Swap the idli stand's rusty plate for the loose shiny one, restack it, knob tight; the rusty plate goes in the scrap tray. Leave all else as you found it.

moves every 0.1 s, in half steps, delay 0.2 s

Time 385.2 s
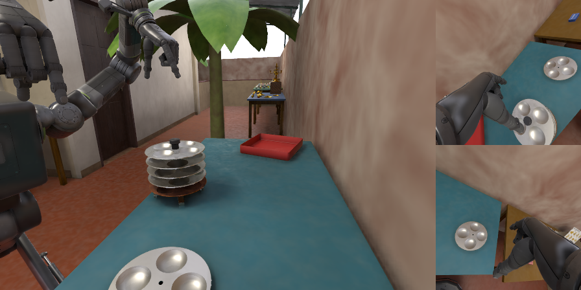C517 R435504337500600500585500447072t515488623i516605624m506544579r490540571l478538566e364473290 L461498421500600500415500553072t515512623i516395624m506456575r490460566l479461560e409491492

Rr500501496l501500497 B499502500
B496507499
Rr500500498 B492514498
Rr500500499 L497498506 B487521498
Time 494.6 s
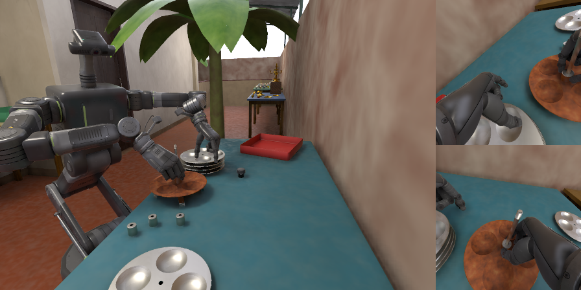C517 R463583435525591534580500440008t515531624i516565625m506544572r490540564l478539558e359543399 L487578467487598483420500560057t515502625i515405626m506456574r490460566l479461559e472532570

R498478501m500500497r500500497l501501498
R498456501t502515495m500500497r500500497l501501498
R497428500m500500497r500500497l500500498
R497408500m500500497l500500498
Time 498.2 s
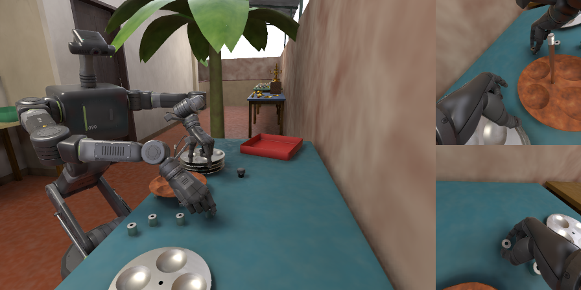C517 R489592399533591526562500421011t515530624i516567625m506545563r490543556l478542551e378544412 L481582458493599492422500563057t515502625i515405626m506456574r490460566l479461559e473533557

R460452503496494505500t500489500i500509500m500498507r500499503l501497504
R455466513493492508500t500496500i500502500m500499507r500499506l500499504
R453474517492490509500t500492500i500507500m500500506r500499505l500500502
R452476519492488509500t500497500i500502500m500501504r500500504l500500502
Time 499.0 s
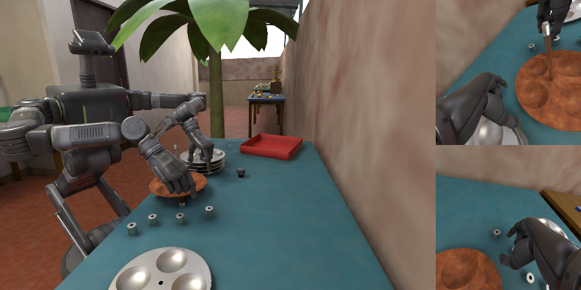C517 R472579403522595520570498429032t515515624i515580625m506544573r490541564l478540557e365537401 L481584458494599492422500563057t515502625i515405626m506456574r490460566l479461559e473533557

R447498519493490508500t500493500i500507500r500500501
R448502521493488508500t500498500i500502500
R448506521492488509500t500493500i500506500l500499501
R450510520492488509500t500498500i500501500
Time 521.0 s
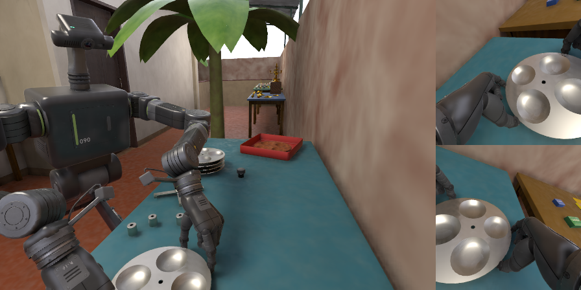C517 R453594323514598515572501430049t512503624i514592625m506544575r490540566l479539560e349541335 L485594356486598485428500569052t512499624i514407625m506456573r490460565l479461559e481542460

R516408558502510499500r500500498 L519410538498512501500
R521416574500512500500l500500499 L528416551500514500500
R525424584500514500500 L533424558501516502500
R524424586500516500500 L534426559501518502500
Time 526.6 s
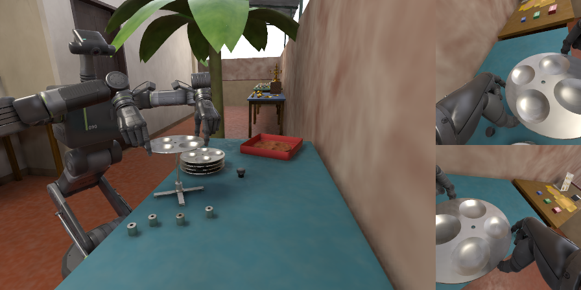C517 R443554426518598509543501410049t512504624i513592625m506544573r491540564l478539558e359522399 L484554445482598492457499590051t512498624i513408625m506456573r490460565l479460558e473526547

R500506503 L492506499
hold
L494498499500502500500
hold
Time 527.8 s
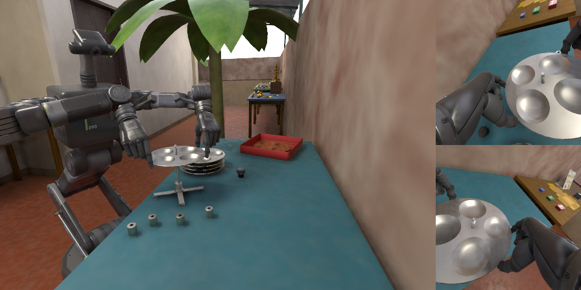C517 R443568426518598509543501410049t512504624i513592625m506544573r491540564l478539558e359529398 L484568445482598492456499590051t512498624i513407625m506456573r490460565l479460558e473532549

R500574503 L492574499
R500568503 L493568500
R501556502 L493556500
R501542502 L492542499
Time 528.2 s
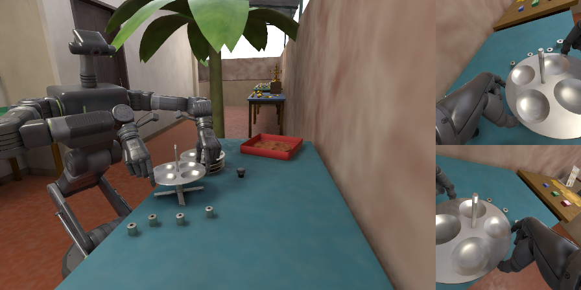C517 R443583426518598509543501410049t512504624i513592625m506544573r491540564l478539558e358537398 L484583445482598492456499590051t512498624i513407625m506456573r490460565l479460558e473539550

R500528503m500500499 L494528499t503498501i501503501
R493512500t503501501m500500499 L501512502
R486502495t503498501i501501500m500500501r500500501l501500501 L509502506t503501500i501500500m500500501r500500501l500500501
R481498492t502495500i501503500m500500502 L514496509t503503500i502497500m500500502
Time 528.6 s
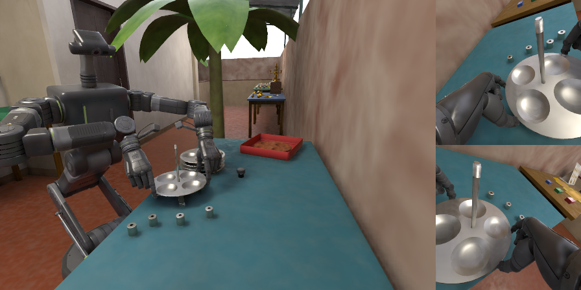C517 R442590426518598510543501410049t513504624i514592626m506544572r491540564l478539558e357540398 L484590446481598492457499590051t512498624i514408625m506456573r490460565l479460558e472543550

R478494491r500500502 L519492511t501504500i501496500
R484478492 L514476509r500500501
R494462495t500501500 L506456508500498500500e504476505
R510456490502498499500t500502500i500499500m500500499r499500499 L499444521500488500500e506468521
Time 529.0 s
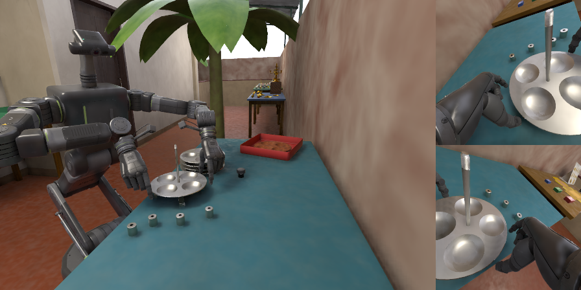C517 R439588424519598510543501410055t515499624i515595626m506544574r491540566l479539559e354540397 L488588447481598492457499590056t515501625i515405625m506456574r490460566l478460559e472543551

R525464483502496496500t500503500m500500501r499500500 L496446538500476500500e506468538
R539474475504494495500m500500501 L495450552500466500500
R548486474504494495500t500502500i500499500m500500499r500500499 L494454558500462500500
R553490470502494493500t500504500i500496500m500500499r500501500 L493456560500462500500
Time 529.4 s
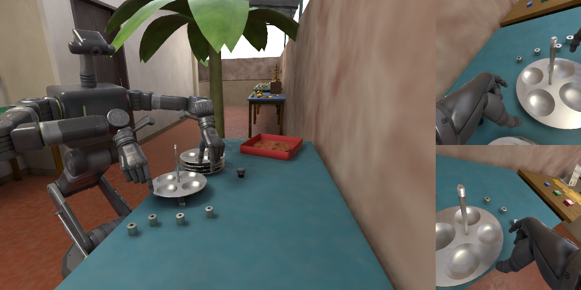C517 R443581421520597512545501411052t515502624i515594626m506544575r490540566l479539559e354536397 L487577454483598489444500583056t515502625i515405626m506456574r490460566l478460559e474536558

R554492469504492492500t500506500m500500499 L495456559500462500500
R552494466504492492500i500496500m500500501 L495462549500466500500
R550496467504494492500t500505500i500496500 L495470539500474500500
R551496468502494493500t500504500i500496500 L496482521500486500500
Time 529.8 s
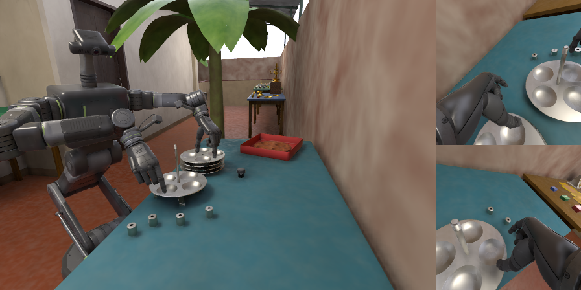C517 R455580414524596516550502413045t515507624i515590626m506544574r490540566l479539559e357536398 L487569465487598484424500565056t515502625i515405626m506456574r490460566l478460559e474532568

R554498469502494493500t500504500i500494500
R554500469504492492500t500504500i500496500
R551500468504492492500t500504500i500494500
R550500467504494492500
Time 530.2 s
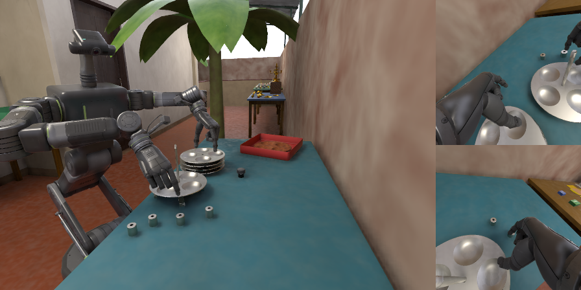C517 R466580408527594519554502416037t515512624i515584626m506544574r490541566l479539559e362537400 L487567468488598483420500560056t515502625i515405626m506456574r490460566l478460559e473531570

R551502468503494490500t500503500i500496500
R551504468503494490500t500503500i500495500
R551504468502494493500t500503500i500495500
R545502470502494493500t500504500i500494500
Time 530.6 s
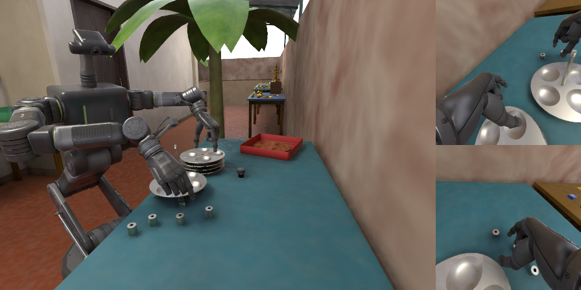C517 R477581401531592523558501419031t515515624i515578626m506544574r490541566l479539559e368539404 L487567468488598483420500561056t515502625i515405626m506456574r490460566l478460559e473531570

R537502479t501504500i500495500
R520500487502498496500t501504500
Rt500501500i500497499
Rm500500499r500500499l500500499
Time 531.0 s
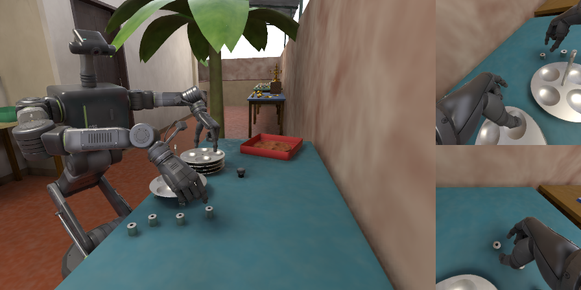C517 R485582397533591526561500421023t515520624i515572626m506544574r490541566l479539559e374539409 L487567468488598483420500561056t515502625i515405626m506456574r490460566l478460559e473531570

R496498501i500499500m500500499r500499500l500500501
Rt500501500r500500499l500500499
hold
Rt500502500i500501500m500500501r500500501l501500500
R497498500r500500501l500500501 L497498500
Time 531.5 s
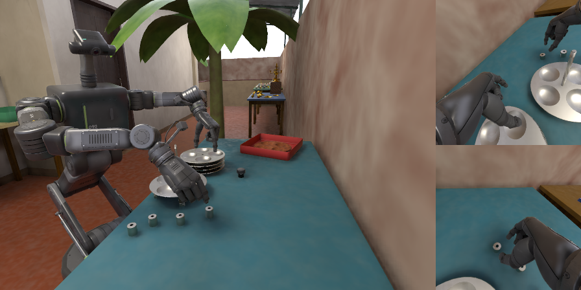C517 R485582397533591526561500421021t515521624i515571625m506543574r490540566l479539559e374539408 L487567468488598483420500561056t515502625i515405626m506456574r490460566l478460559e473531570

L496498498
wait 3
R504512502
R511526504
R516542511
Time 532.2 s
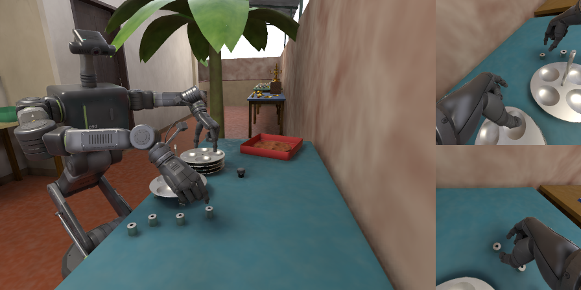C517 R485582396533591526561500421021t515522624i515572625m506544574r490540566l478539560e374540409 L486568467488598483420500561056t515502625i515405626m506456574r490460566l478460559e474531569

R519544511499500498500
R515542513
R510532510t500502500i500497500
R504516505t500508500i500492500
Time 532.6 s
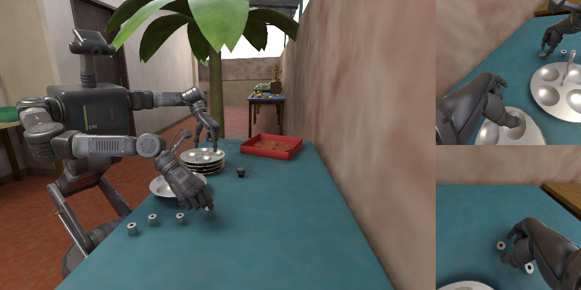C517 R489591398533591526561500421021t515522624i515572625m506544574r490540566l478539560e379544413 L487568467488598483420500561056t515502625i515405626m506456574r490460566l478460559e474531569

R498504501500498500500t500501500i500498500
Rt500507499i500493499m500500499r500500499l501500499
R498498501500502500500t500503500i500496500m499500500r500500499l501500500
R497498500m500500501r501500500
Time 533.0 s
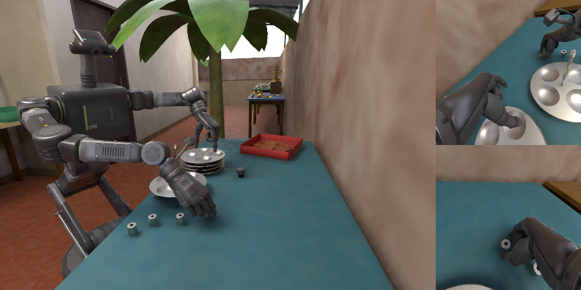C517 R490594399533591526562500421015t515526624i516567625m506544574r490540566l478539560e380545414 L486567467488598483421500561056t515502625i515405626m506456574r490460566l478460559e474531569

Rt500500501i500499500m500500501
Rt500504499i500495498m500500499
Rt501511496i502489496m500500497r499500497l500500497
Rt501516495i502485495
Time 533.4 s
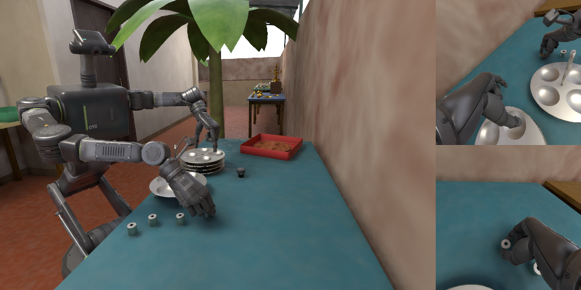C517 R490594399533591526561500421011t515528625i516564625m506543575r491540566l479539560e380545414 L487568467488598483420500561056t515502625i515405626m506456574r490460566l478460559e473531569

R498486501m500500497
R497468502m500500497r500500497l501501497
R492442509499498498500t502515496i502486496m500500497
R482420519500496500500m500500497r500500497
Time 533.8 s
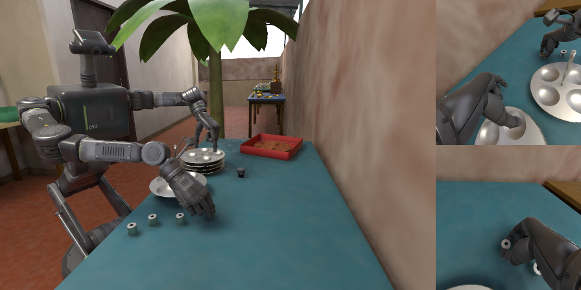C517 R490593399533591526561500421008t515530624i515562625m506544571r490540563l479539557e380544414 L487568467488598483420500561056t515502625i515405626m506456574r490460566l478460559e474531569

R471408535500492500500m500500497r500500497l500500498
R459408549500488500500
R452412559500486500500i503485495m500500497r500501497l500500498
R450410563500484500500
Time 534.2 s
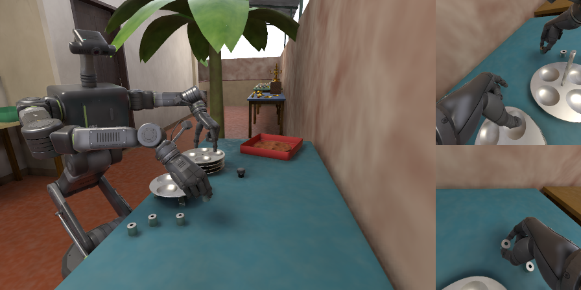C517 R487578404533591526564499423008t515530624i515562625m506544567r490540559l479540554e374537408 L486567467488598483421500561056t515502625i515405626m506456574r490460566l478460559e473531570

R449412564501484502500m500500497l500501498
R447416566501486502500
R445418570501486502500m500501498r500501499
R443422571501486502500
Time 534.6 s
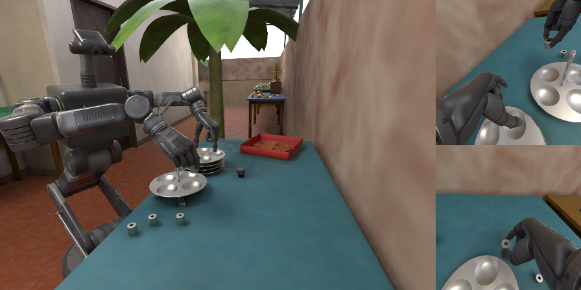C517 R477560417530591529571499430008t515530624i516562625m506544564r490541557l479541552e367529402 L486568467488598483420500561056t515502625i515405626m506456574r490460566l478460559e473531569

R447430569501486502500
R454448558503488500500r499501499l500501500
R467474543502490499500
R481504525500494500500
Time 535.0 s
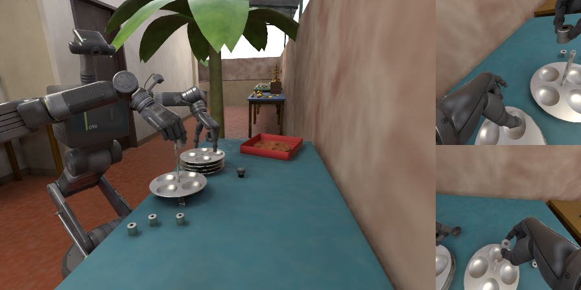C517 R466546431527591532577499436008t515530624i516562625m506545563r490542556l478541551e362523400 L486567467488598483421500561056t515502625i515405626m506456574r490460566l478460559e473531569

R491518512
hold
hold
hold
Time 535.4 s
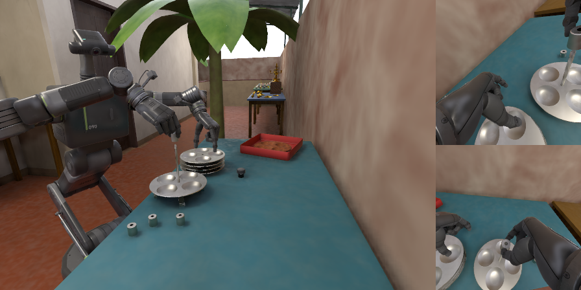C517 R463547435526591533579499439008t515530624i516562625m506545563r490542556l478542551e361523400 L486568467488598483420500561056t515502625i515405626m506456574r490460566l478460559e474531569

R497500500
R496506498503500500500t503514496r500501500
R497510500
R497508500
R497508500
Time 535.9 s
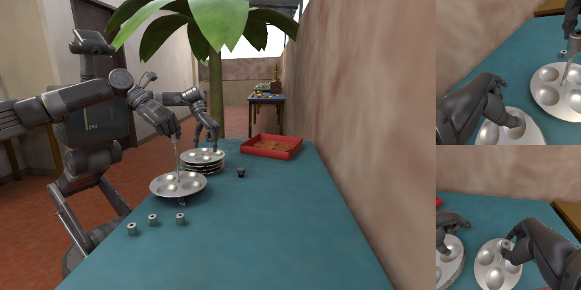C517 R463548435526591534579500439008t515530624i516562625m506545563r490543556l478542551e361524399 L486567467488598483421500561056t515502625i515405626m506456574r490460566l478460559e474531569

R497508500
hold
hold
hold
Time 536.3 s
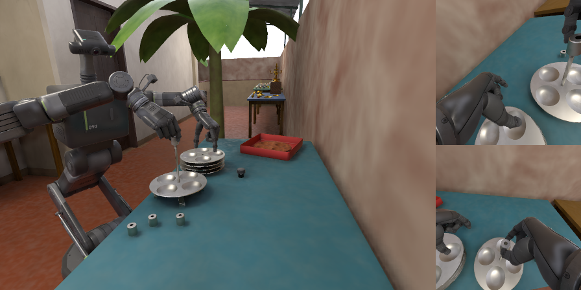C517 R463549435526590534579500439008t516530624i517562625m506545563r490543556l478542551e361525399 L486567467488598483420500561056t515502625i515405626m506456574r490460566l478460559e473531569

R497498500
R497492500
R498486501
R498482501
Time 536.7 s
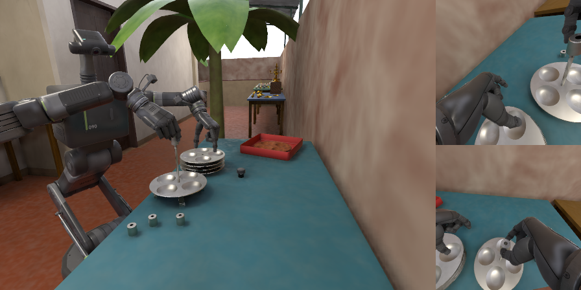C517 R462549435526590534579500439008t516530624i517562625m506545563r490543556l478542551e361525399 L486568467488598483420500561056t515502625i515405626m506456574r490460566l478460559e474531569

hold
hold
hold
R499502498
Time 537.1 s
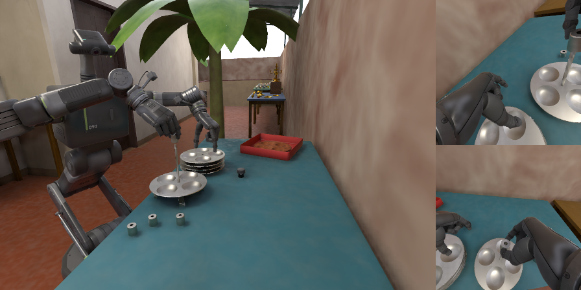C517 R463547435526590534579500439008t516530624i517562625m506545563r490543556l478542551e361524400 L486567467488598483420500561056t515502625i515405626m506456574r490460566l478460559e474531569

R499506498499500498500
R497510500
R498510501
R500506500
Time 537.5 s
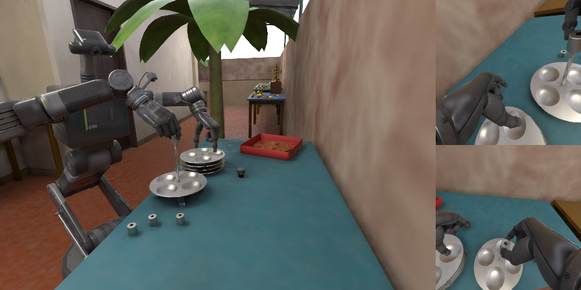C517 R463548435526591534579500439008t516530624i517562625m506545563r490543556l478542551e361525399 L486567467488598483420500561056t515502625i515405626m506456574r490460566l478460559e473531569

R502500499
R500498500
R498498504
R496498505
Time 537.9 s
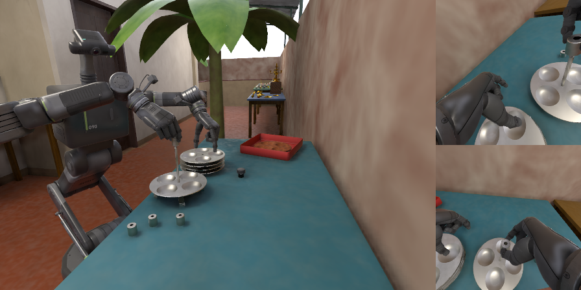C517 R463549435526591534579500439008t516530624i517562625m506545563r490543556l478542551e361525400 L486567467488598483420500561056t515502625i515405626m506456574r490460566l478460559e473531569

R495496504
R494496502
R493496500
R493498498
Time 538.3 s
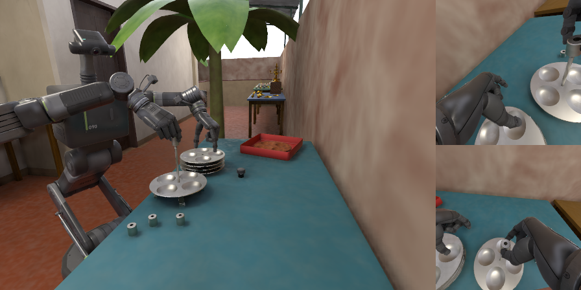C517 R463549435526591534579500439008t516530624i517562625m506545563r490543556l478542551e361525399 L486568467488598483420500561056t515502625i515405626m506456574r490460566l478460559e474531569

R495498496
R499498496
hold
R502498499
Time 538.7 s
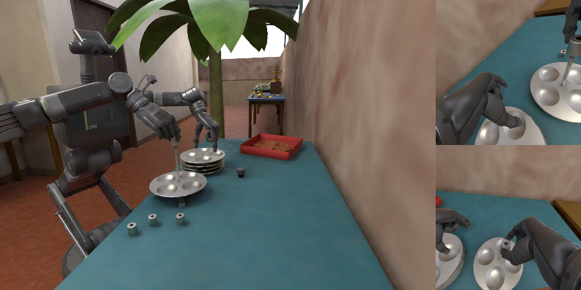C517 R462549435526590534579500439008t516530624i517562625m506545563r490543556l478542551e360525399 L486567467488598483420500561056t515502625i515405626m506456574r490460566l478460559e473531569

R503498500
R500500503
R497502502
hold
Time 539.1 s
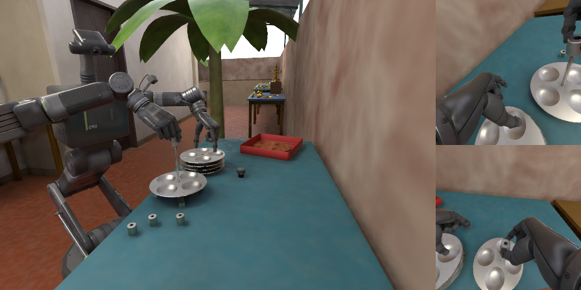C517 R463549435526590534579500439008t516530624i517562625m506545563r490543556l478542551e361525399 L486567467488598483420500561056t515502625i515405626m506456574r490460566l478460559e473531569

hold
hold
R496514501 L504498515500502500500
R496534501 L512502531500506500500
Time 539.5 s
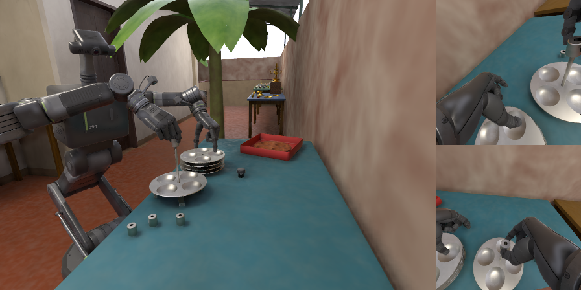C517 R463550435526590534579500439008t516530624i517562625m506545563r490543556l478542551e361525399 L486568467488598483420500561056t515502625i515405626m506456574r490460566l478460559e474531569

R498562501 L524506555500512500500
R498578501 L533508573500516500500
R498588501 L540510588500516500500e480500583
R498586501 L540510592500518500500
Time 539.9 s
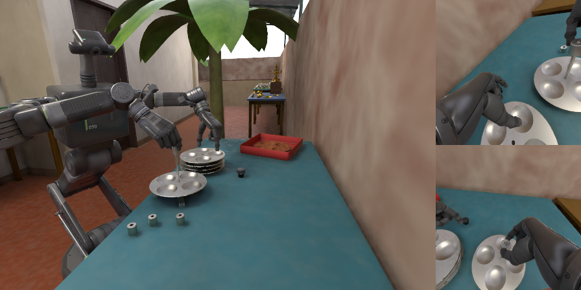C517 R463561435526591534579500439008t516530624i517562625m506545563r490543556l478542551e360531399 L491569477486598484425500566056t515502625i515405626m506456574r490460566l478460559e472533580

R497584500 L540514592500520500500
R497574500 L539522591500520500500
R497556500 L538528586500518500500
R497536500500500500500t502511497i501489496 L534532577500516500500
